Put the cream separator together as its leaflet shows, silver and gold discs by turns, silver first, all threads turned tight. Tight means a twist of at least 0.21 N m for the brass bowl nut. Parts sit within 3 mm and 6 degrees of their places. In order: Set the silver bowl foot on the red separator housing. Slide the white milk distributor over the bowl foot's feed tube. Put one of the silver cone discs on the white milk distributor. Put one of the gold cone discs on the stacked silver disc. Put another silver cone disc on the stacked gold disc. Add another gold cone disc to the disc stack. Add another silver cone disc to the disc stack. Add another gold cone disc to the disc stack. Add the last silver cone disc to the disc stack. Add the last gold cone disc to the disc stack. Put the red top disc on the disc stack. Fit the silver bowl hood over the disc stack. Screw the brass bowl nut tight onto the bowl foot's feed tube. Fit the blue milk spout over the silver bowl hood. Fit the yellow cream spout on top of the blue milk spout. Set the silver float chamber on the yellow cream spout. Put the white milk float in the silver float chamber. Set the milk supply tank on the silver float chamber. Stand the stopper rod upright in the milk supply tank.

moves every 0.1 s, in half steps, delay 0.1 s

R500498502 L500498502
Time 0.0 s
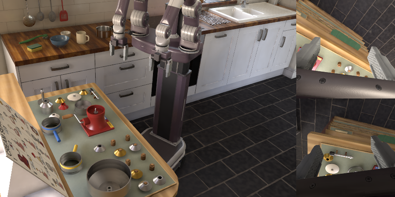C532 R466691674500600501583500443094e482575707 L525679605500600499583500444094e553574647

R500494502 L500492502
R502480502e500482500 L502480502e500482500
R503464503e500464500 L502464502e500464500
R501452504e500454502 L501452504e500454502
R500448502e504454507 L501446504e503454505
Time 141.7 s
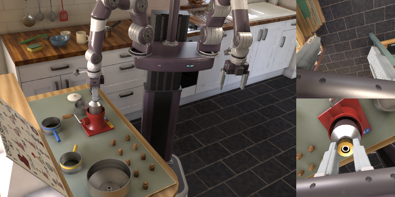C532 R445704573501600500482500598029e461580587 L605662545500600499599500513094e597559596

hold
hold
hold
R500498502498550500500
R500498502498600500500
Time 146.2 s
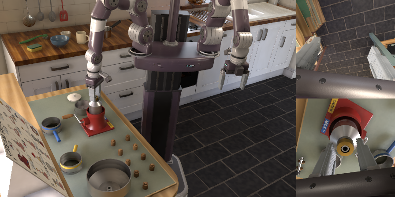C532 R445704573500600500474500403042e460580586 L605662545500600499599500513094e597558596

R500498502500388502500
R502498502500388500500
R502498502500388500500
R501498504500388500500
R501498504500386502500
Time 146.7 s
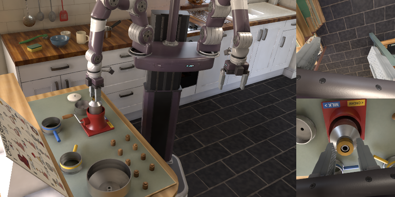C532 R445704572500600500570500429042e460580586 L605662545500600499599500513094e597558596

R500498502500388502500
R502498502502388500500
R500498502502388500500e505504503 Le500498500
R500500502500386502500
R503500503500388502500
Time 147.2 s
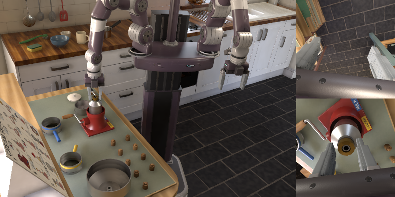C532 R445704572500600500597500526042e461580586 L605662545500600499599500513094e597558596

R503498503500394500500
R500498502500422500500
R500498502500456500482
R500498502500482500500
hold
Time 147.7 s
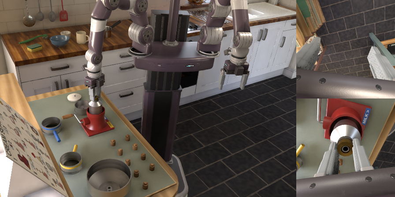C532 R445704573500600500557500582029e461580586 L605662545500600499599500513094e597558596

hold
R500498502500500500491
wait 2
R500498502498550500500
R500498502498598500500
R500498500500616500500
R500498500500618500500
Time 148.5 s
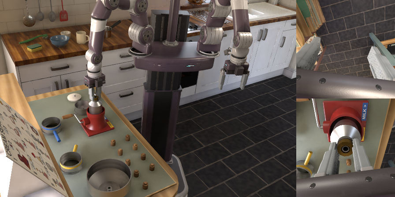C532 R445704573500600500581500558029e461580587 L605662545500600499599500513094e597558596

R500498502498618500500
R500498502498618500500
R500498500498618500500
R500498500498618500500
R500498500498618500500
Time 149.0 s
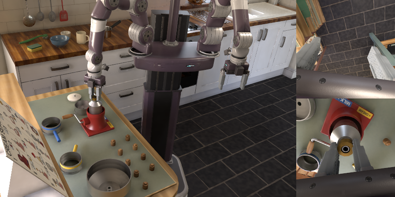C532 R445704573500600500589500455029e461580586 L605662545500600499599500513094e597558596

R500498500498618500500
R500498500498618500500
R500498500498616500500
R500498500498618500500
R500498500496618501500
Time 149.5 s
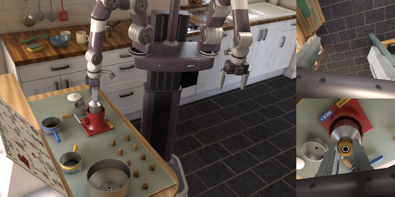C532 R445705573500600501501501400029e461580586 L605662545500600499599500513094e597558596

R500498502496618501500
R500498502498614500500
R500498500498598500500
R500498502498572502500
R500498502498542502500
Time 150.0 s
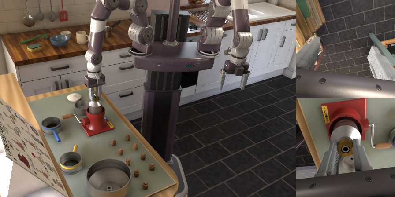C532 R445705573501600500415501448029e460580586 L605662545500600499599500513094e597558596

hold
R500498500500506500500
hold
hold
R500498500500480500500
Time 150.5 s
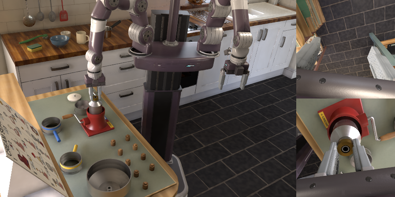C532 R445705573500600500407500464030e461580586 L605662545500600499599500513094e597558596

R500498500500462500500
R500498502500466500500
R500498502498478500513
hold
hold
